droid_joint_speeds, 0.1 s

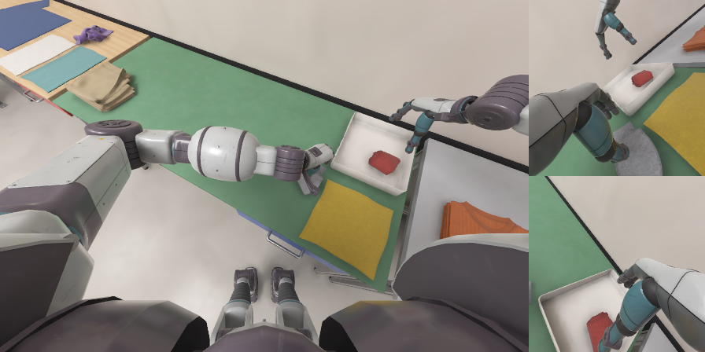R joints 17 95 -27 122 56 -41 47, 535 -482 1025, 0 0 -100, 100 1 0, 119, tips 21 -14 152, 30 128 154, 6 130 155. L joints 69 25 -96 122 13 -60 63, 451 -200 917, 15 -18 -97, -65 73 -23, 69, tips 21 -13 153, 30 -103 155, 6 -103 155. Torso joints 554. Base. Head 0 63. Camera 111 0 1514, 46 0 -89, 0 -100 0

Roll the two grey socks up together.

[0.00, 0.01, -0.01, 0.00, 0.00, 0.01, 0.01, 0.00, 0.000, 0.000, 0.000, 0.000, 0.000, 0.000, 0.000, 0.000, 0.000, -0.16, 0.19, -0.01, 0.18, -0.40, 0.13, 0.07, 0.41, 0.000, 0.000, 0.000, 0.000, 0.000, 0.000, 0.000, 0.000, 0.000, 0.001, 0.000, 0.000, 0.00, 0.00, 0.00]
